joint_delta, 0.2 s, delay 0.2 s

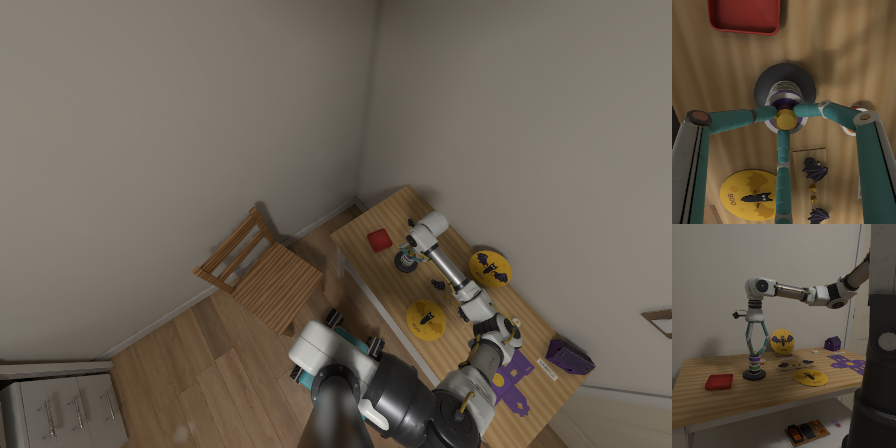R joints 53 24 -73 100 57 -96 128, 533 -35 114, 0 0 -100, 51 -86 0, 23, tips 0 -16 199, 17 10 199, -16 8 198. Torso joints 490. Base. Camera 30 28 1214, 37 24 -90, 54 -84 0

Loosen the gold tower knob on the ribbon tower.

R503503493499504507454485t500509497i486492495m512494496 B500500500
